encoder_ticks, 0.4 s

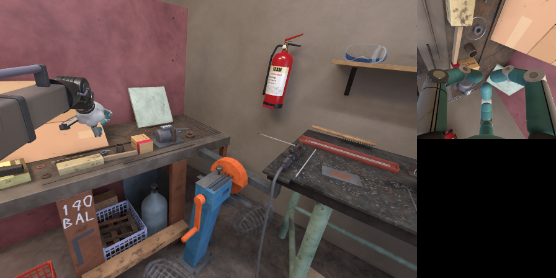R joints -25 147 138 0 -46 -13, 858 383 842, 62 30 -72, 55 50 67, 15, tips 0 -16 133, 13 8 133, -13 8 133. Torso joints 540. Camera 254 -205 1154, 89 21 -40, 26 -96 9
1760,147,138,2050,1521,1904,15,0,-16,133,13,8,133,-13,8,133,540

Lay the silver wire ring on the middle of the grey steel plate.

1760,166,157,2050,1439,1905,15,0,-15,133,13,7,133,-13,8,133,540
